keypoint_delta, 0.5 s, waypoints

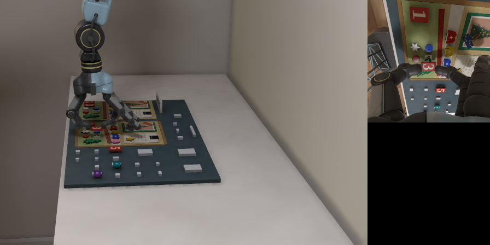R -239 645 1695, 5 100 1, 99 -6 14, 28, tips 0 -28 158, 30 118 163, 0 24 160, -30 118 163. Camera 1542, 1 34 94, 100 -3 0

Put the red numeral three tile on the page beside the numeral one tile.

R468514569504499502495500500t500500499i500505496m500499500r500505496
